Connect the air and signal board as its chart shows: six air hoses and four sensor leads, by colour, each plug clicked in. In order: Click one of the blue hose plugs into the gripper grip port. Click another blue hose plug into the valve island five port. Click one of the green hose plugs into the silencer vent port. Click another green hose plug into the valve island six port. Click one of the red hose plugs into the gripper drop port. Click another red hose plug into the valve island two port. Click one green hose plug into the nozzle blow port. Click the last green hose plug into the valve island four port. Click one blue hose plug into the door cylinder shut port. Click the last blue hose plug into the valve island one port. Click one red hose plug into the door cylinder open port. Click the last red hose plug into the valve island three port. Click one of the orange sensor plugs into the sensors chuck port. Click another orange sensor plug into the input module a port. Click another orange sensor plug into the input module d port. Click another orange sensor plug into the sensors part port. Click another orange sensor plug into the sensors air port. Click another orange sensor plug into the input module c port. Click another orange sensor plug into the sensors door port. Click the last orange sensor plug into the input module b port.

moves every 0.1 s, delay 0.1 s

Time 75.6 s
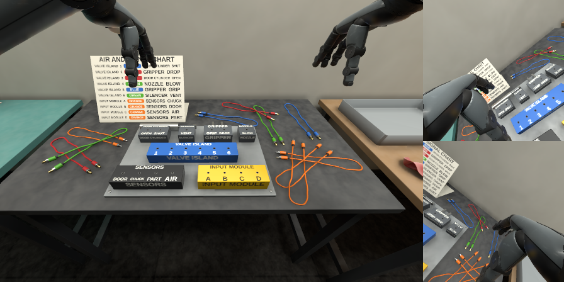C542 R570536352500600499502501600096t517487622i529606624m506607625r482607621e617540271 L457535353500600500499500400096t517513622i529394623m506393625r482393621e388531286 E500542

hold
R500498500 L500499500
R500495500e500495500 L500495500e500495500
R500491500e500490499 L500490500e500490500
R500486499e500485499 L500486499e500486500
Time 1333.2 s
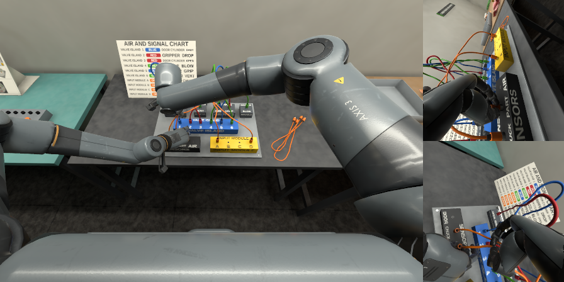C557 R467631368532594489449527582000t518536608i524552610m506545563r486543556e542547318 L463659357481582554412509454004t516463623i524445623m506440623r485423622e393559298 E500557

L496509498504502496500
L495509498502502496500
L496507499
L498503500e501496502
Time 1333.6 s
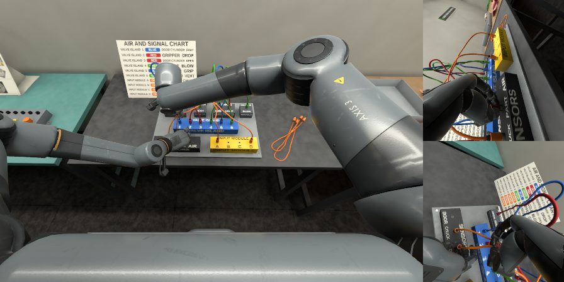C557 R467631368532594489449527582000t518536608i524552610m506545563r486543556e543547318 L463660357482579559411513456004t515463623i524445623m506440624r485423622e392562296 E500557

L499499500e501495502
L499499500499500500500
hold
hold
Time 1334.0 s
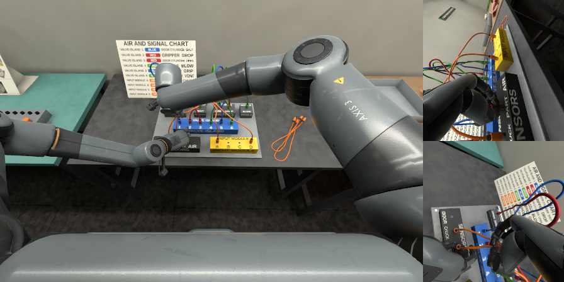C557 R467631367532594489449527582000t518536608i524552610m506545563r486543556e542547317 L463659356482580558411512456004t516463623i524445623m506440624r485423622e392560296 E500557

hold
L499500501t503483494i499508497m500510495r500496500
R500500500t500503498i500498497m500499503r500499502 L499499501t501494498i500503499m500503498r500499500
Rt500497499i501506499m500498507r500497506 Lt500501500i500499500m500499500
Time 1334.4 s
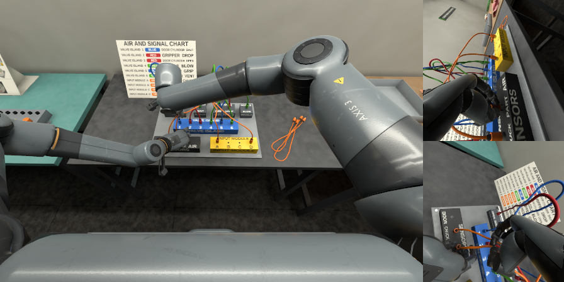C557 R467631368532594489449527582000t518536608i524552610m506545563r486543556e542547317 L462659356483580558411512456004t516463623i524444623m506440624r485422622e392560296 E500557

R500499500t499492500i501512499m500499507r500499507 L499498500t500501500i500499500m500499500
Ri501513500m500500506r500500507 L500496497t500502500i500499500m500498500r500499500
R499498500i501509500m500501506r500500506 L502493494t500502500i500498500m500498500r500497500
R498495500i500503500 L504490488t500507500i501494500m500495500r500495500
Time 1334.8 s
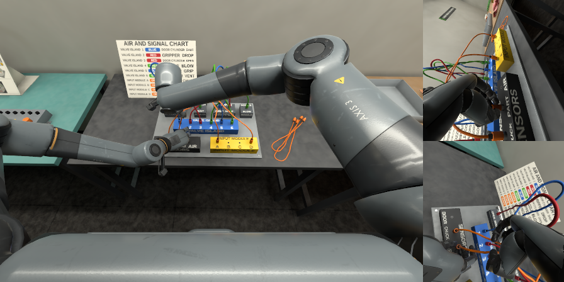C557 R468631367532594489449527582008t517529608i525563609m506544571r487541564e543547317 L463658355482580558411513456009t516465623i525442623m506437624r485422622e391560295 E500557

R497489500m500500503r500499502 L505487483t500507500i501493501m500495500r500497500
R496483501e497489499 L507485477t501506500i501494501m500498500r500500499e497496496
R494478502 L509485472i500496501r500503499e496491497
R495476501 L509486468501502501500t501502500r500504500e495491496
